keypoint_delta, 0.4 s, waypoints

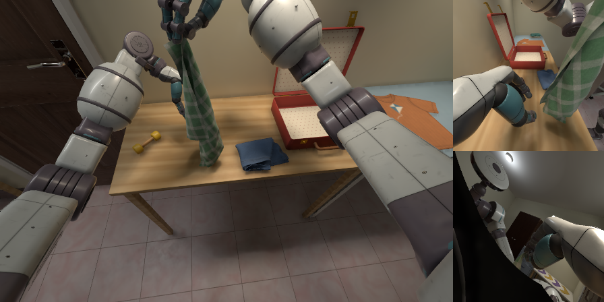R -95 171 415, -46 67 -58, -42 -74 -52, 0, tips 20 57 150, 28 69 154, 6 63 152. L -117 462 508, 19 86 -47, -92 -1 -39, 35, tips 22 -30 153, 30 -85 155, 6 -85 155. Base. Head -6 54. Camera 600, 0 81 59, 100 0 0

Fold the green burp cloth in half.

R501500500499500502498500502t506524488i501479491m500495497 L519506491484499499496499493t500500500i501499501m500500500 B500500500
